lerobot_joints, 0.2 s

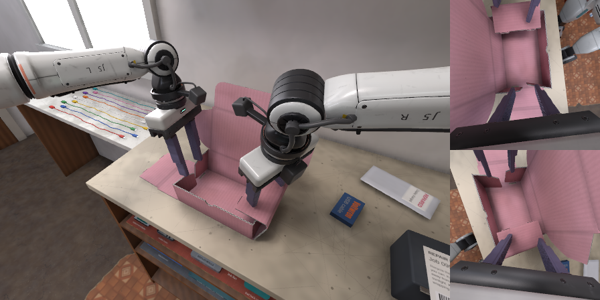R joints 109 14 -105 101 -90 73 38, 468 2 99, 28 4 -96, 73 -66 18, 70. L joints 99 40 -99 83 -75 83 -63, 523 199 84, -4 -16 -99, -97 25 0, 52. Torso joints 292. Base. Camera 152 20 470, 74 18 -65, 23 -97 0
{"right_j1.pos": 108.8, "right_j2.pos": 14.0, "right_j3.pos": -105.1, "right_j4.pos": 101.2, "right_j5.pos": -90.2, "right_j6.pos": 72.8, "right_j7.pos": 38.5, "right_grip.pos": 54, "left_j1.pos": 98.6, "left_j2.pos": 40.1, "left_j3.pos": -99.1, "left_j4.pos": 82.7, "left_j5.pos": -74.7, "left_j6.pos": 83.0, "left_j7.pos": -63.2, "left_grip.pos": 41, "t1.pos": 291.9, "forward.pos": 0.0, "left.pos": 0.0, "turn_left.pos": 0.0}

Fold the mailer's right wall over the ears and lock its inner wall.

{"right_j1.pos": 103.3, "right_j2.pos": 27.1, "right_j3.pos": -99.9, "right_j4.pos": 104.3, "right_j5.pos": -85.1, "right_j6.pos": 63.9, "right_j7.pos": 24.2, "right_grip.pos": 55, "left_j1.pos": 98.4, "left_j2.pos": 40.0, "left_j3.pos": -99.2, "left_j4.pos": 82.6, "left_j5.pos": -74.9, "left_j6.pos": 82.7, "left_j7.pos": -63.4, "left_grip.pos": 41, "t1.pos": 291.7, "forward.pos": 0.0, "left.pos": 0.0, "turn_left.pos": 0.0}
